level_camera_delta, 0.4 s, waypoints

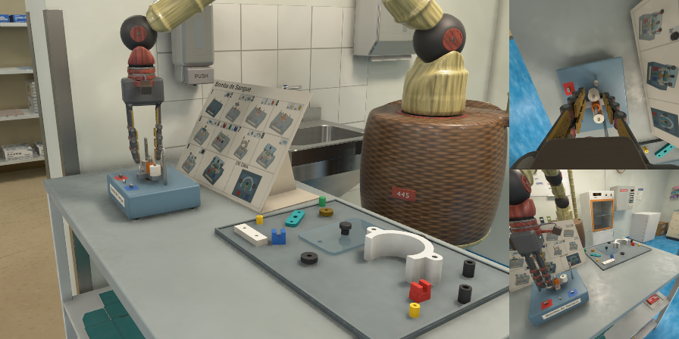R -263 281 1126, 0 100 0, 93 0 36, 37. Camera 401, 0 28 96, 100 0 0

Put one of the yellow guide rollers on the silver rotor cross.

R510428493500495500495
